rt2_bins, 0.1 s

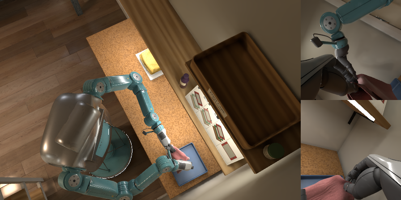R 627 -48 189, 15 16 -98, 99 -7 14, 0, tips 16 42 122, 20 56 125, 4 57 124. L 536 13 188, 61 -40 -69, -41 59 -70, 0, tips 13 -40 125, 20 -50 126, 4 -51 126. Base. Camera 449 -173 1698, -6 30 -95, 98 17 -1

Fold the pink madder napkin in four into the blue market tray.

0 131 127 128 132 126 123 255 128 128 128 128 128 128 128 128 128 133 128 127 132 125 124 255 128 128 128 128 128 128 128 128 128 128 128 128
